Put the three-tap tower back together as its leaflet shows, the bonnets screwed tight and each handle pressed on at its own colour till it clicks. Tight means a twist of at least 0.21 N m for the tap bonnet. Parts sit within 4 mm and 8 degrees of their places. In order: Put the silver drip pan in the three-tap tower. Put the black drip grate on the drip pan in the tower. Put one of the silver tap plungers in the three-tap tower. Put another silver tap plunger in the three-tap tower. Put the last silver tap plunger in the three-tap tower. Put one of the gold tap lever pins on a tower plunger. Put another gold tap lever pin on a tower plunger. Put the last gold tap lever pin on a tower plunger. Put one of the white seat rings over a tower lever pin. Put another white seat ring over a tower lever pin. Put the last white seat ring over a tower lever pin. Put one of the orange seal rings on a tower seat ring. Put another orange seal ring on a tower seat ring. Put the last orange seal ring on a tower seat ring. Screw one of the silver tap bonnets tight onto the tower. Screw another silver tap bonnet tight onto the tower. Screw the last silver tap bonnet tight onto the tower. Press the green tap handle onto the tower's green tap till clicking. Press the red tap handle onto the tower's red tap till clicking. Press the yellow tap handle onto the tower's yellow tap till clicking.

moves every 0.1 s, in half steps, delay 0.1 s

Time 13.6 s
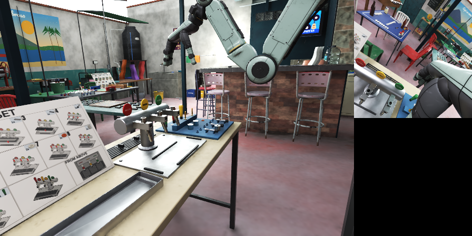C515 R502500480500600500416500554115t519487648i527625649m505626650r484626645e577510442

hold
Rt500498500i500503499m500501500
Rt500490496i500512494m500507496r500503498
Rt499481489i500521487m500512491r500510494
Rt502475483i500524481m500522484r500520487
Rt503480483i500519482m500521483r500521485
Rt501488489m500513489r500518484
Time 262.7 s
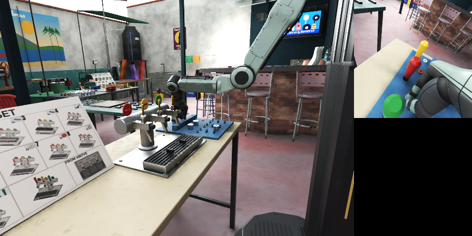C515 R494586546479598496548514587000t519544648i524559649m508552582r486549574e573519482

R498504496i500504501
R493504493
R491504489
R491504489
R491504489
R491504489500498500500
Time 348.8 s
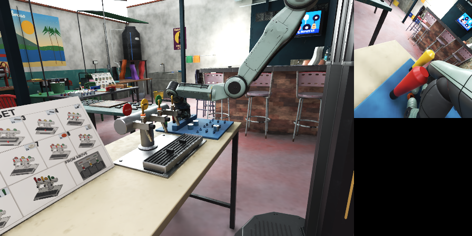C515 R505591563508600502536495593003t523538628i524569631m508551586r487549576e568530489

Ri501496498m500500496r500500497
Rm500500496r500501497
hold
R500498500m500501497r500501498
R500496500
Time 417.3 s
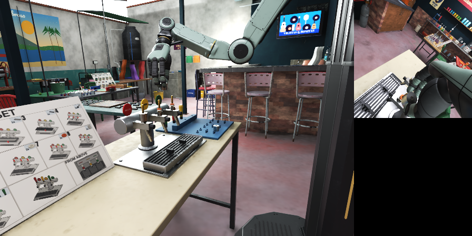C515 R484520467500600501470501405023t520533648i531576650m508575650r486552567e567492476

R480502464498490500500
R492502483
hold
hold
R500498502500500502500
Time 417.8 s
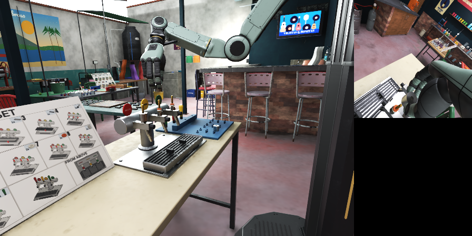C515 R480521460500600500476500403023t520533648i531576650m508575650r486552567e562490473

hold
R500502500
R500512500498500500500
R500524500
R498532500498500500500
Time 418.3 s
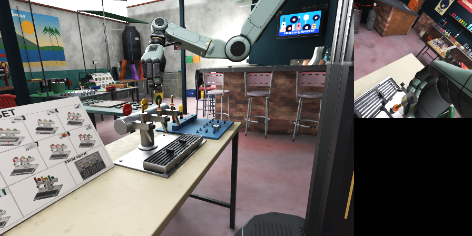C515 R480522460500600500477500403023t520533648i531576650m508575650r486552567e562490473

R498538500
R500538500498500500500
R502536500
R500530500
R500526500
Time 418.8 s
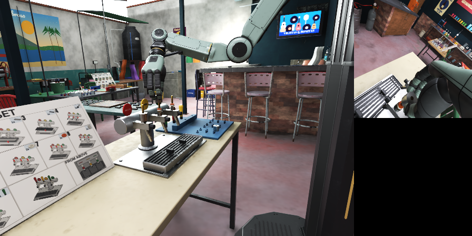C515 R480533460500600498477498403023t520533648i531576650m508575650r486552567e564491473

R500522500
R500518500t499512497
R500518500
R500522500
R500522500
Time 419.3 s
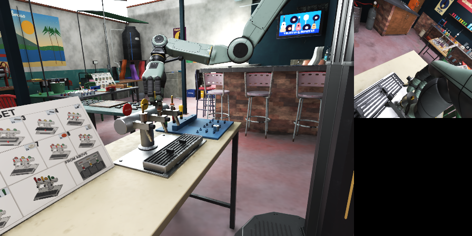C515 R480539460500600498477498403023t519533648i531576650m508575650r486552567e565491473

R500518502
R502510502
R502502504
R504502502
R504502496
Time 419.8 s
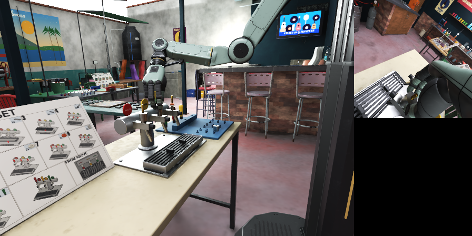C515 R480542460500600498477498403023t519533648i531576650m508575650r486552567e565492473

R499502494
R495502494
R494500499
R494500501
R496500502
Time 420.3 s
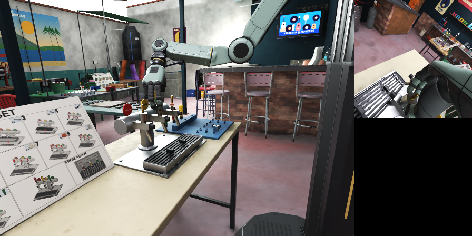C515 R479542460500600499477499403023t519533648i531575650m508575650r486552567e565492473

R498500504
R500500504
R502502502
R502504500
R500504498
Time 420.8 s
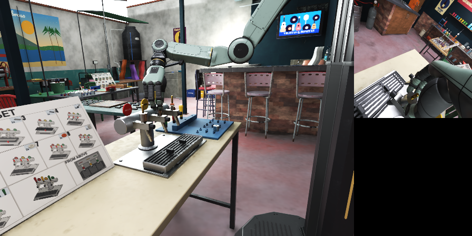C515 R480543460500600498477498403023t519533648i531575650m508575650r486552567e565492473

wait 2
Rt500506499i499497499m500497499
Rt500499500i500499500m500499500
Ri500501500m500501500
R502500498500498500500
R518500496502492500500t500500499i500501500m500501500
R534500497504486500500t500499500i500502500m500502500
